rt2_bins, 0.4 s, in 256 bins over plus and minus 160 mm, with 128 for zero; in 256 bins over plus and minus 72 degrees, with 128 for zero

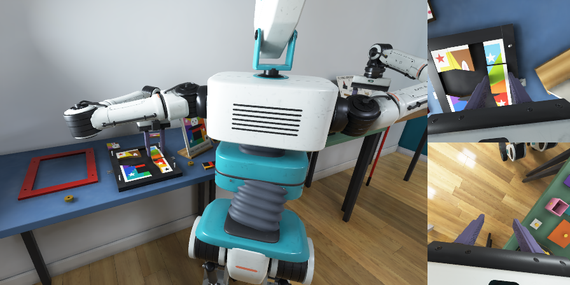R 450 -400 1029, 0 0 -100, 43 90 0, 74. L 194 453 854, 3 3 -100, 66 -75 0, 48. Base. Camera -632 0 1323, 89 20 -42, 24 -97 3

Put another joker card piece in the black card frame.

0 128 128 128 128 128 128 107 128 128 125 126 131 128 170 128 128 128
